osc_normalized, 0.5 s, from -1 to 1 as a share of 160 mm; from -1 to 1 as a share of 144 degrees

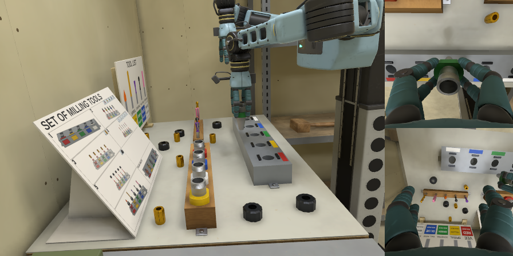R 405 -73 305, 0 0 -100, 0 100 0, 112, tips 19 -66 131, 19 66 131, -19 66 131, -19 -66 131. L 412 153 147, 1 0 -100, -9 -100 0, 30, tips 20 22 130, 19 -24 131, -19 -25 131, -19 24 131. Base. Camera 601 1036 376, -2 -96 -29, -99 5 -9

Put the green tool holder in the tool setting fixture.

[0.002, -0.001, -0.001, 0.000, 0.000, 0.000, -1.00, 0.000, 0.000, 0.000, 0.000, 0.000, 0.000, 0.000, 0.000, 0.000, 0.000, 0.000, 0.000, -0.182, -0.043, -0.108, 0.000, 0.000, 0.000, 0.73, 0.000, 0.000, 0.000, 0.000, 0.000, 0.000, 0.000, 0.000, 0.000, 0.000, 0.000, 0.000, 0.000, 0.000, 0.000]
